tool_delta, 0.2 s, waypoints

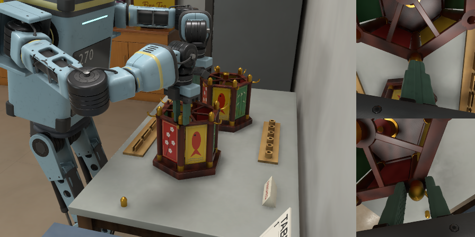R 12 479 1045, 0 100 0, 71 0 -71, 28. L 61 450 1234, 1 100 0, -82 1 57, 0. Base. Camera 690, 0 42 91, 100 0 0

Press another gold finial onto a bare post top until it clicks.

R500500499500500500506 L500500501500500500501 B500500500
